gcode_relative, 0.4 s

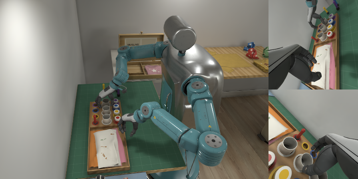R 511 -54 859, 0 1 -100, 100 8 0, 57, tips 15 11 124, 21 83 126, 4 83 125. L 412 247 928, 12 13 -98, -71 71 0, 30, tips 15 -24 124, 21 -69 125, 4 -69 125. Base. Camera 517 932 1696, -15 -80 -59, -99 15 4

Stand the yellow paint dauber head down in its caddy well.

T1 G91 G1 X-0.5 Y-0.9 Z11.3 A0.0 B0.0 C0.0 S39.2
T1 M100 (thumb) -0.1 12.3 0.0
T1 M100 (index) 0.0 -11.2 0.0
T1 M100 (middle) 0.0 -11.1 0.0
T2 G91 G1 X0.0 Y0.0 Z0.0 A0.0 B0.0 C0.0 S29.3
